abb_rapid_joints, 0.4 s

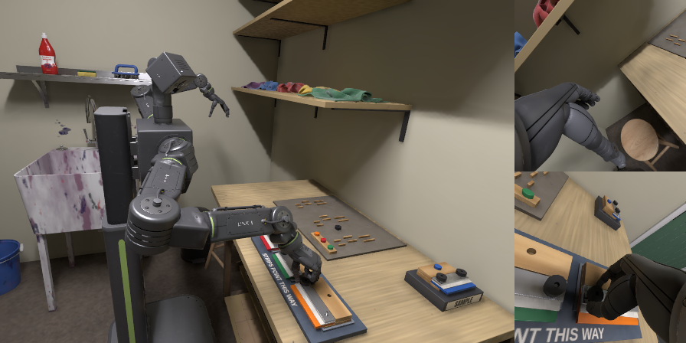R joints 107 114 -120 122 47 -55 52, 356 -513 55, 0 0 -100, 87 -50 0, 17, tips 12 19 104, 13 59 105, 6 37 59, -9 35 52, -18 34 47. L joints 38 119 -15 109 115 -69 10, 378 448 373, 0 0 -100, -100 0 0, 81, tips 13 10 103, 18 -89 104, 3 -90 105, -11 -90 102, -24 -88 86. Torso joints 667. Base. Camera -37 -1017 559, 39 87 -31, 92 -39 6
T_ROB_R: MoveAbsJ [106.5,113.8,-120.1,121.7,47.5,-54.8,52.1], vmax, fine, tool0;
T_ROB_R: g_MoveTo 16.7;
T_ROB_R: Set_thumb [11.8,18.9,104.5];
T_ROB_R: Set_index [13.4,59.0,105.5];
T_ROB_R: Set_middle [5.7,37.3,58.9];
T_ROB_R: Set_ring [-8.6,35.0,52.0];
T_ROB_R: Set_little [-17.9,33.8,46.9];
T_ROB_L: MoveAbsJ [38.4,118.9,-15.3,108.7,114.8,-69.4,9.9], vmax, fine, tool0;
T_ROB_L: g_MoveTo 80.6;
T_ROB_L: Set_thumb [12.6,10.4,103.3];
T_ROB_L: Set_index [17.7,-89.1,104.2];
T_ROB_L: Set_middle [3.4,-89.6,105.2];
T_ROB_L: Set_ring [-10.5,-90.1,102.1];
T_ROB_L: Set_little [-23.6,-87.9,85.7];
Set_torso [666.8];
Set_base [0.0,0.0,0.0];

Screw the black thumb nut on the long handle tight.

T_ROB_R: g_MoveTo 2.4;
T_ROB_R: Set_thumb [-0.3,29.8,103.8];
T_ROB_R: Set_index [24.9,48.0,104.1];
T_ROB_R: Set_middle [5.6,37.3,58.5];
T_ROB_R: Set_ring [-8.7,34.9,51.6];
T_ROB_R: Set_little [-17.8,33.8,46.4];
Set_base [-0.2,0.2,0.0];
